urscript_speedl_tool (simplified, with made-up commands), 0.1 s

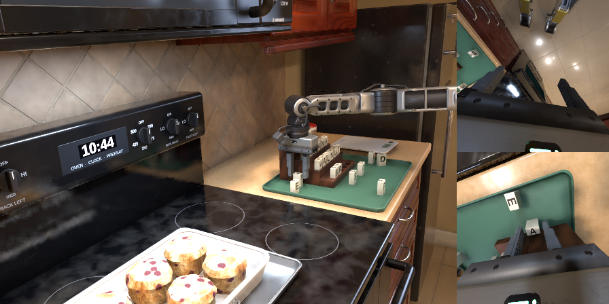R 190 425 1128, 0 100 0, -80 0 60, 39. L 547 194 785, 0 100 0, 25 0 -97, 110. Camera 470, -2 29 96, 100 6 0

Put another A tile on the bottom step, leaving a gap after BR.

right: speedl(in_tool([0.004, -0.002, 0.009, 0.00, 0.00, 0.00]), a=5)
right: rq_move(255)
left: speedl(in_tool([0.000, 0.000, 0.000, 0.00, 0.00, 0.00]), a=5)
left: rq_move(0)
